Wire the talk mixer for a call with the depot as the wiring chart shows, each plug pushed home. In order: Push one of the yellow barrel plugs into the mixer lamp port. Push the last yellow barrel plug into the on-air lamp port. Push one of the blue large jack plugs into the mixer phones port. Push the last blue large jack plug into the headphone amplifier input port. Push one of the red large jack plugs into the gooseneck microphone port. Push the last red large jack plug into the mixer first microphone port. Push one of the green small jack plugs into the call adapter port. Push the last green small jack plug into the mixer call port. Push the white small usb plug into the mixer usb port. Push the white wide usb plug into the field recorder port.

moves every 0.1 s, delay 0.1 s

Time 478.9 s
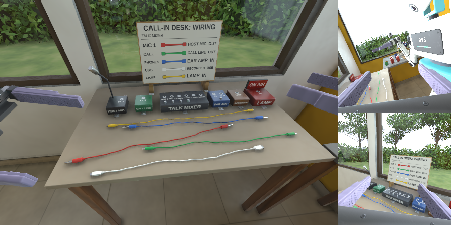C541 R575538323440507580580511559128e605603244 L460542290599510496494514401128e385582235 E488541

hold
R500497500 L500497500
R500491500e500491500 L500491500e500491500
R500483500e499482500 L500483500e500482500
R500477500e501477501 L500477500e500478501
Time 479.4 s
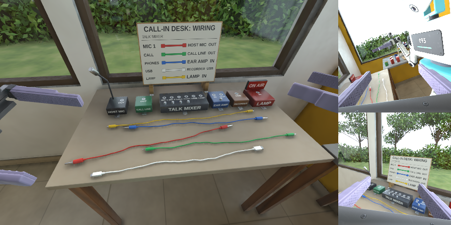C541 R575537323440507580580511559128e605603244 L460542290599510496494514401128e384583235 E488541

R500475500e504476502 L500475500e499477502
R500477500e502478501 L500477500e499478501
R500481500e498481499 L500482500e500481499
R500488500e493486496 L500488500e501485497
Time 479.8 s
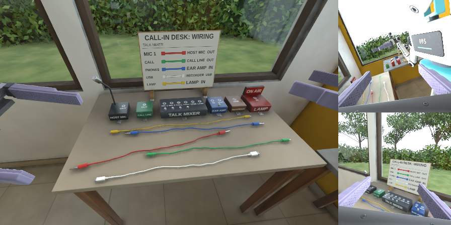C541 R575536323440507580580511559128e606603245 L460541291599510496494514401128e384582236 E488541

hold
hold
hold
hold
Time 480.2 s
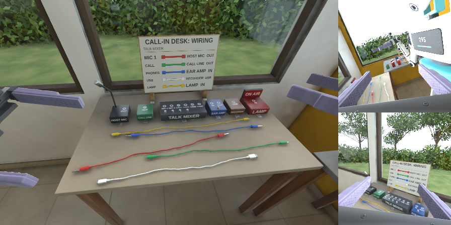C541 R575538323440507580580511559128e604603244 L460542291599510496494514401128e385582235 E488541

hold
B501500503
B505500515
B512500533
R498500501 B518501548
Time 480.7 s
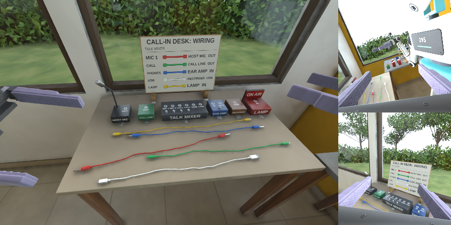C541 R575538323440507580580511559128e604603244 L460542291599510496494514401128e384582235 E488541

L498501501 B520501556
R499500501 B520501555
B517501546
B511500530
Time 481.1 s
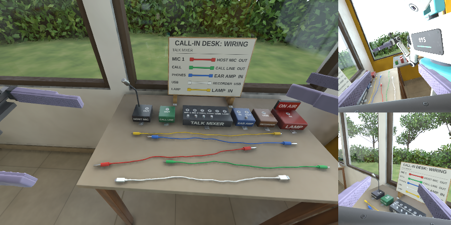C541 R575538324440507579580511559128e605603244 L460542290599510496494514401128e385582235 E488541

hold
R502499497 L502499499
R502500498 L502499499
hold
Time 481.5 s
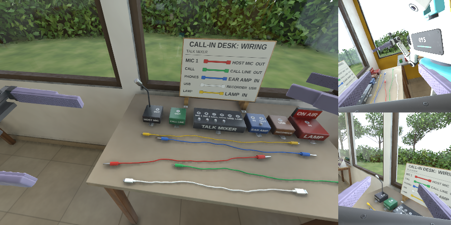C541 R575538323440507580580511559128e605603244 L460542291599510496494514401128e384582235 E488541

hold
hold
hold
E490502
E466508
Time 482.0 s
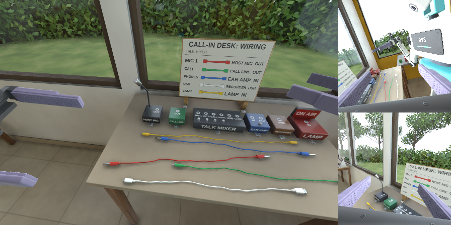C541 R575538324440507579580511559128e604603244 L460542290599510496495514401128e385582235 E488541

E439514
E424518
E431516
E456511
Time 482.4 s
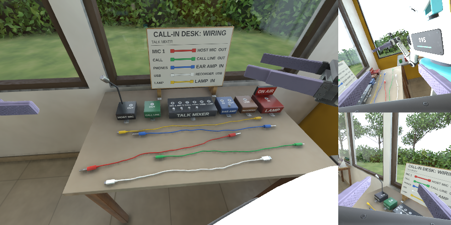C545 R551537339422507562563511577128e599602270 L447541279597510521519514403128e388581206 E473544

hold
hold
hold
hold
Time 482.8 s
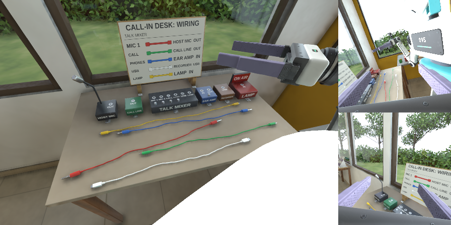C546 R539536344416507553554511584128e594601280 L442541273594510531530514406128e392580194 E467546

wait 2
R494496497498497505460 L498491502500498494460
R486491493495493511460 L495480503500495487460
R478484489490488519460 L489468505500492479460
R474478486486484526460 L483458506499490472460
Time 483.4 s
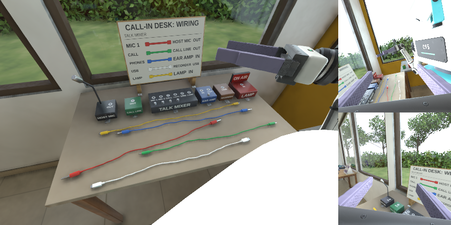C546 R535534342411500546545522586107e592602281 L441535274593497536536510407110e393582193 E467546

R475475485483482529460 L476455506499490467460
R478474486482481529460 L470456505499490466460
R484473489480481529475 L464460503499490466460
R489474492478480529500 L459464501499491465463
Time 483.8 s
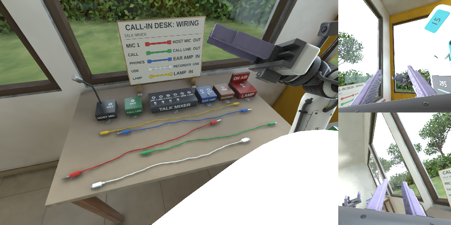C546 R524523336408469525503556583032e581607281 L429515276575457550550487414059e400590188 E467546

R493476495477480528500 L455469500498493465500
R496477500477480528500e464508493 L452475499498494465500
R499479505476479528500e464507491 L450482497497495465500
R502482509475479527500e467505489 L449489496497496464500
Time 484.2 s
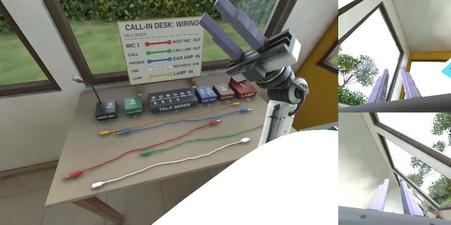C546 R521512335423438514452571551032e566611278 L409503276537428558544458420033e410598186 E467546

R504486513475479526500 L449496496496496464500
R505491518475479526500 L449505497495498465500
R505495521475479525500e481501485 L450514498493499465500
R504499524475479524500e492501486 L453521499492500465500
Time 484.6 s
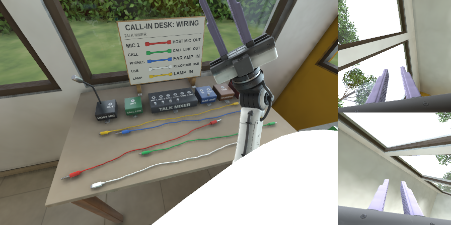C546 R523506342447418521416555503032e553613273 L386503274494424565517435426033e418602180 E467546

R502504527474479524500e501501488 L458528499490501467500
R499510530474479523500e502501489 L462536501488502467500
R494515530475478521500e501501492 L468543502487502468500
R491518531475478520500 L474548502485503470500
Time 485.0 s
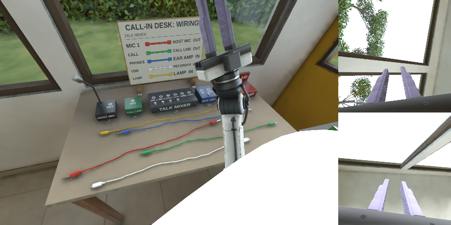C546 R523509354468414541410514459032e551613268 L368516274462447576479425437033e417596167 E467546

R488522531474479519500 L480552500484504471500
R484525530474479519500 L486554499484505471500
R482528529475479519500 L492556497483506471500
R479529528475480518500 L498556496483507472500
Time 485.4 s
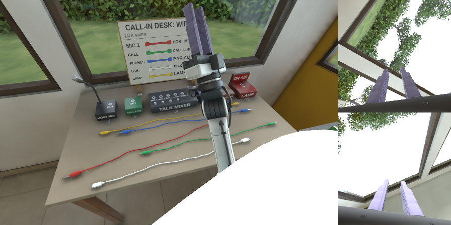C546 R517519367475426563431468435032e550613267 L361540274453487587442430458033e412579150 E467546

R477531524476481516500 L506554494483507474500
R475532521477482515500 L511551492484508475500
R475531518479484513500 L515546491486509477500e497466491
R476528515481486512500 L517539490488509479500e500488497
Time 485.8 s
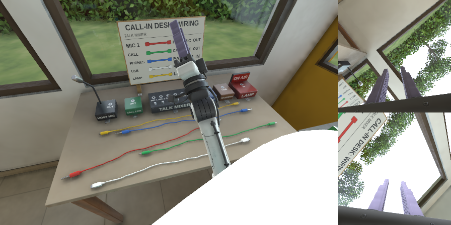C546 R507533378471445579463430438032e550613268 L363563271466526590414452482033e408555138 E467546

R476528513481487511500 L519535489488509479500e501504499
R471532512479485512500 L524535486487511478500e500513504
R465537511476483513500 L529533484487513478500e499518507
R461540508475482512500 L527526486490512481500e498516507
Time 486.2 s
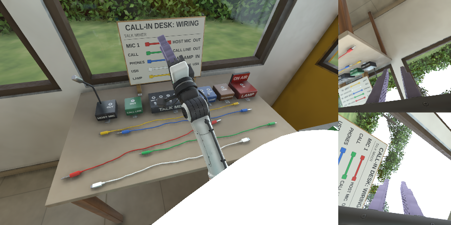C546 R494547384461465585491409459032e549613271 L373579265492550586402480502033e408555138 E467546

R459541505474482511500 L520518489493509486500e497511507
R458541501474482509500 L512510493495505491500e498505503
R458542497475482507500e509496522 L506504496498502496500
R458544493474482505500e509495523 L502501499499501499500
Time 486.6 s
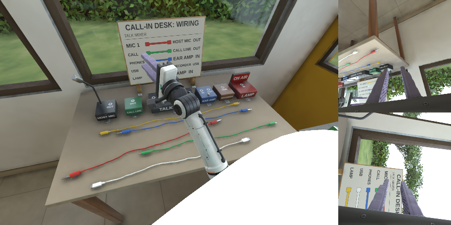C546 R476564385442490581513401497032e550612277 L381586261512557581401499515033e408560140 E467546

R458543490473483503500e505494524
R459543486473483502500e501493524
R462544482472483501500
R466544479472484499500
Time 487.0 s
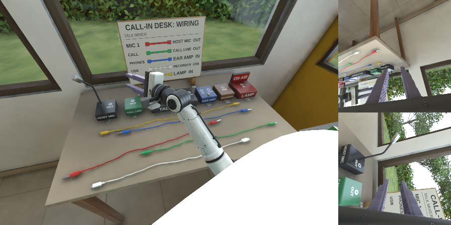C546 R457584380423517561513410541032e552609287 L381586260512557581401500515033e407559140 E467546

R468543476471485497500
R471542473470485496500
R474540470469486495500
R478537468468487493500
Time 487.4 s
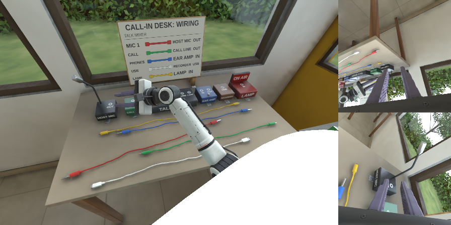C546 R444603369413541529496437578032e547606295 L381586260512557581401500515033e407559141 E467546

R482534467468487492500
R487529467469489491500
R491523470472491491500
R495515478479493493500
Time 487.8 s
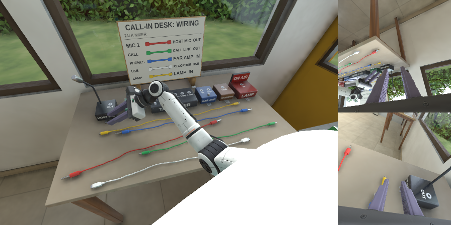C546 R436617354418556489475482595032e538599303 L381586260512557581401500515033e407559140 E467546

R497509486487496495500
R499505494494498497500
hold
R500500500500500500500
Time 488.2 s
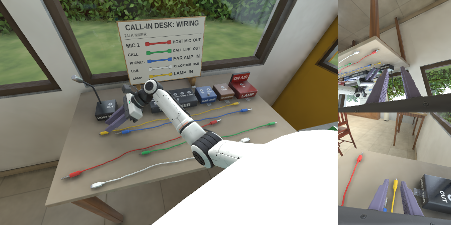C546 R435621349422558474469500595032e533595307 L381586260512557581401500515033e407559141 E467546

hold
R500501500500500500489
R496507500500501500500
R491512500500503500500
R489515500500503500500
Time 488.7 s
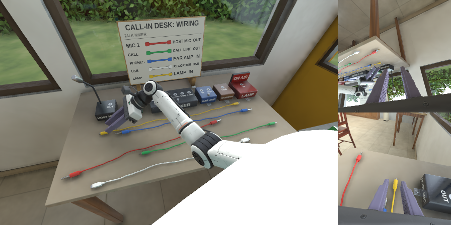C546 R434623349422557475470500595032e532595307 L381586260512557581401500515033e407559140 E467546

R489516499501502500500
R492513499501502500500
R494509499
R496506499
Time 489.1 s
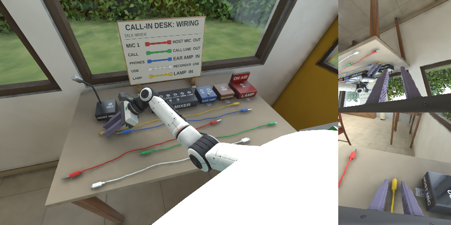C546 R430629349421557478473500596023e530595305 L381586260512557581401500515033e407559140 E467546

R498503500
hold
R500502500
hold
hold
R500502500500500500479
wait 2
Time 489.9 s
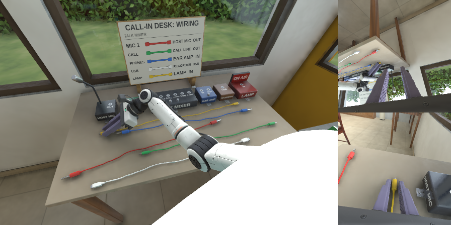C546 R429630349421557478473500596021e529595305 L381586260512557581401500515033e407559141 E467546

hold
hold
hold
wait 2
R500494500
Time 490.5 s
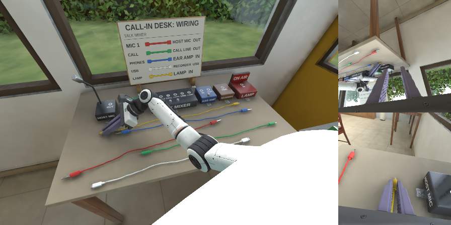C546 R429630348421557478473500596011e529595305 L381586261512557581401500515033e407559141 E467546

R501484499501500500500
R502469497503500501500
R506459496507499501500
R514456498514498501500e516504502
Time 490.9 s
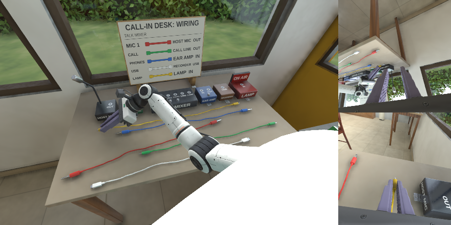C546 R430620348421558481474496596011e530596304 L381586260512557581401500515033e407559140 E467546

R523459502519498501500
R532470507522497500500
R538480511524496498500
R542490514525495496500
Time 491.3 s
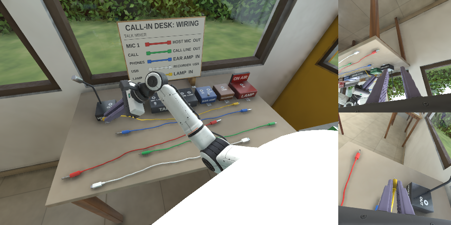C546 R441605349421561497471467590011e540599305 L381586261512557581401500515033e407560141 E467546

R543496516525495495500
R544499517525495493500
R544500517524495492500
R545500517523495490500
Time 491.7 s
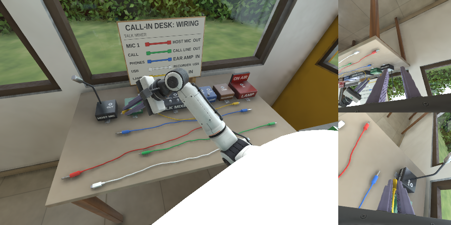C546 R461602356426565516460439568011e556600306 L381586260512557581401500515033e407560140 E467546

R545499518522495488500
R545499518521494487500
R545500518519494486500
R546500518518494484500
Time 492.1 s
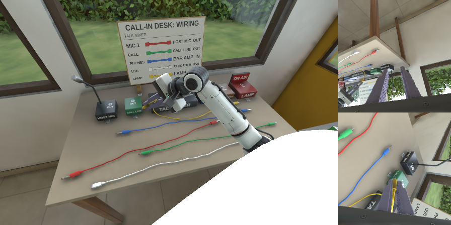C546 R481602364436570533443429541011e574597307 L381586260512557581401500515033e407560140 E467546

R547499519517493483500
R547499519516492482500
R547499519515492482500
R548499519513492481500
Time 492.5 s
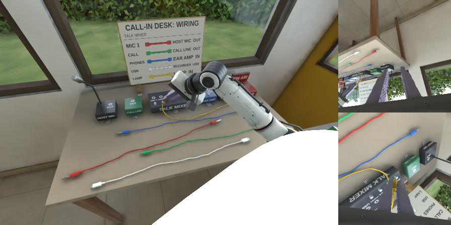C546 R501602372451574546423439516011e589589308 L381586260512557581401500515033e407560140 E467546

R548499519511492480500
R547499520510492480500
R546498524508492479500
R540499531506491479500
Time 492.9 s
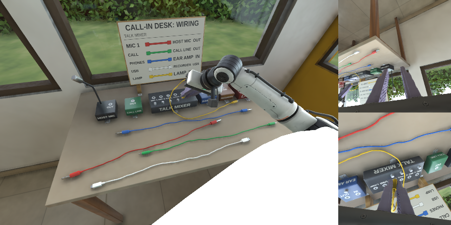C546 R525601383470578554406468494011e605575309 L381586260512557581401500515033e407560141 E467546

R532501538505491480500
R517504546504492482500
R502507549503493485500
R494515539502495490500
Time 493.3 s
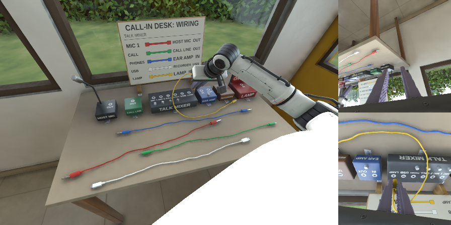C546 R533602400483582555402492481011e602570315 L381586260512557581401500515033e407560141 E467546

R493522526501497495500
R496520513
R498514504501500500500
R499508500
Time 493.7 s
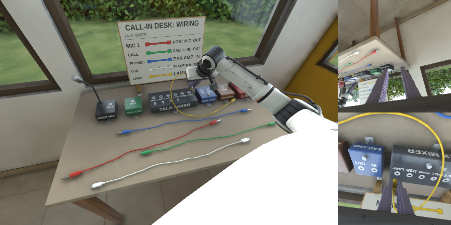C546 R532610409487582555403500477011e592573321 L381586260512557581401500515033e407559140 E467546

hold
R499501499
hold
hold
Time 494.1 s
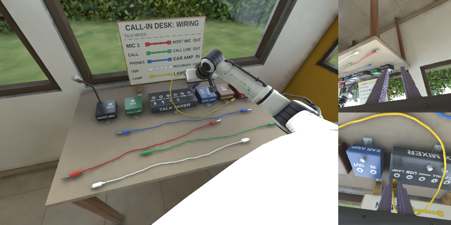C546 R531612409487582556403500477011e592574320 L381586260512557581401500515033e407559140 E467546

hold
R499504501
R496510502500501501500
R496512502
R498510501
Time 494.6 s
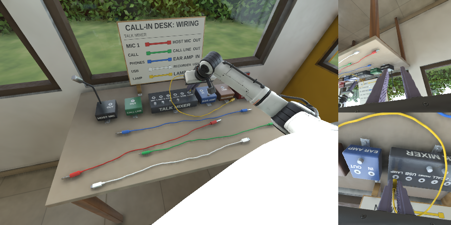C546 R530615410487582556402499478011e591575320 L381586260512557581401500515033e407559140 E467546

R500508500
R500509499
R500511499
R500512499
